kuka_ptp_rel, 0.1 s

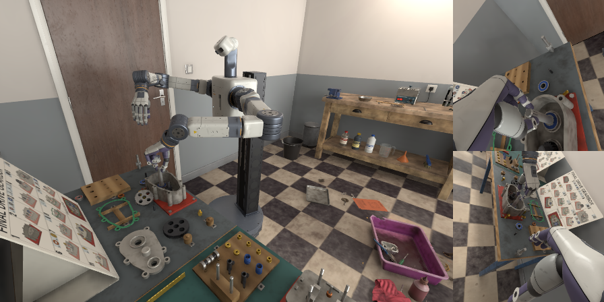R joints 98 26 -85 91 103 -62 -9, 540 33 1073, 0 0 -100, 27 96 0, 96, tips 15 -12 123, 21 106 124, 4 106 125, -13 107 122, -28 104 102. L joints 71 77 -72 99 102 -53 -31, 543 370 958, 8 0 -100, -70 72 -5, 5, tips 16 -32 124, 16 -59 126, 7 -45 63, -10 -43 56, -22 -42 51. Torso joints 670. Base. Camera 621 1167 1379, -39 -82 -41, -91 42 1

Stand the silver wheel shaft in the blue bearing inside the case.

L: GRIP(0.0)
